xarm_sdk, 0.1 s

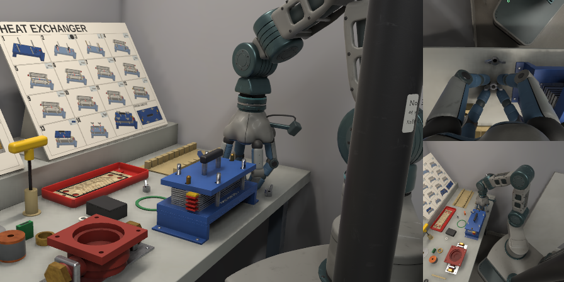R 475 -42 18, 0 0 -100, 19 98 0, 26, tips 0 -23 157, 23 0 157, 0 23 157, -23 0 157. Base. Camera -356 491 369, 85 -45 -26, -46 -89 5
arm.set_servo_cartesian([474.8, -41.8, 17.6, 179.9, -0.2, 169.2])
arm.set_gripper_position(140)
arm.move_thumb(0.0, -22.8, 157.2)
arm.move_index(23.1, 0.0, 157.3)
arm.move_middle(0.0, 22.6, 157.3)
arm.move_ring(-22.8, 0.0, 157.1)
base.move(0.0, 0.0, 0.0)

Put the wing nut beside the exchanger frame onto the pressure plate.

arm.set_servo_cartesian([474.3, -41.9, 16.3, 179.9, -0.3, 169.2])
arm.set_gripper_position(102)
arm.move_thumb(0.0, -18.8, 157.2)
arm.move_index(18.1, 0.0, 157.3)
arm.move_middle(0.0, 18.6, 157.3)
arm.move_ring(-18.8, 0.0, 157.1)
base.move(-0.1, 0.0, 0.0)
